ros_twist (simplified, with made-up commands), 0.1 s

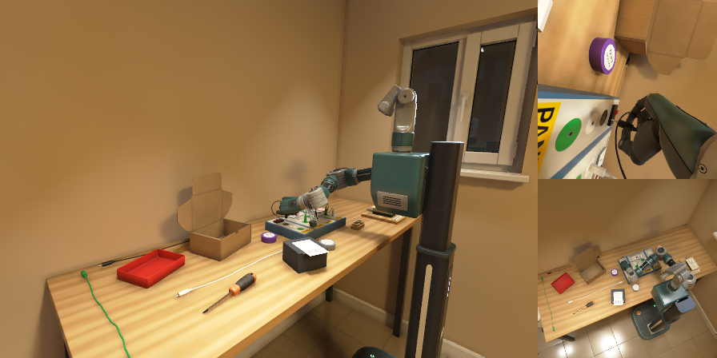R 490 143 92, 63 -57 -53, 67 74 1, 1, tips 19 36 106, 18 58 107, 6 45 62, -10 43 55, -22 42 50. Base. Camera -283 1063 453, 69 -71 -16, -72 -70 2

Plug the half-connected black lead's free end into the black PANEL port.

twist: {linear: {x: 0.004, y: -0.002, z: -0.024}, angular: {x: -0.19, y: -0.28, z: 0.00}}
gripper: {position: 0.000}
thumb: {thumb_x: 0.000, thumb_y: 0.000, thumb_z: 0.000}
index: {index_x: 0.000, index_y: 0.000, index_z: 0.000}
middle: {middle_x: 0.000, middle_y: 0.000, middle_z: 0.000}
ring: {ring_x: 0.000, ring_y: 0.000, ring_z: 0.000}
little: {little_x: 0.000, little_y: 0.000, little_z: 0.000}
cmd_vel: {linear: {x: 0.000, y: 0.000}, angular: {z: 0.00}}
